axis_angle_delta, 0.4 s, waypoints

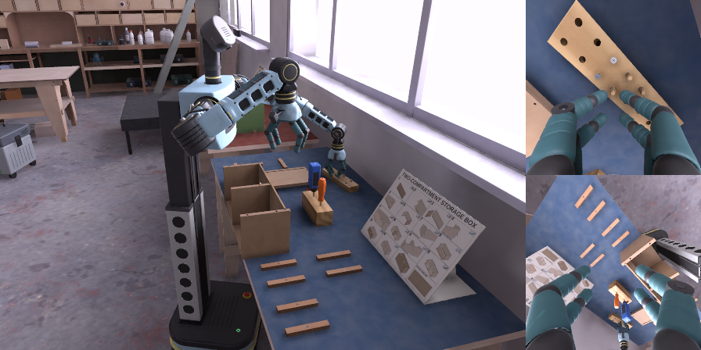R 373 -372 1321, 6 3 -100, -94 34 -4, 60, tips 19 -38 131, 19 38 131, -19 38 131, -19 -39 131. L 568 338 906, 0 0 -100, 98 -21 0, 15, tips 19 16 131, 19 -15 131, -19 -16 131, -19 16 131. Base. Camera 454 -1451 1735, -13 89 -43, 99 14 -1

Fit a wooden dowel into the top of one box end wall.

right position: 0.0 0.0 0.0; gripper: 5.9; thumb: 0.0 0.0 0.0; index: 0.0 0.1 -0.1; middle: 0.0 0.0 0.0; ring: 0.0 0.0 0.0
left position: 0.0 0.0 -1.0; rotation: 0.49 -0.87 -0.03 0.2; gripper: 1.5; thumb: 0.0 0.0 0.0; index: 0.0 0.0 0.0; middle: 0.0 0.0 0.0; ring: 0.0 0.0 0.0
base: 0.0 0.0 0.0
